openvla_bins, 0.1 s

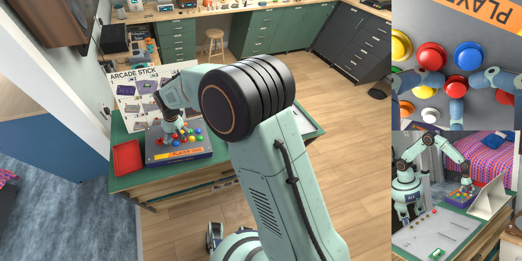R -99 30 723, -1 56 83, -100 0 -1, 33, tips 0 -25 132, 21 13 132, -21 12 132. Base. Camera 673, 0 -56 -83

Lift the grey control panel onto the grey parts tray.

128 128 128 128 128 128 59 128 129 128 127 128 128 129 127 128 128 128 128
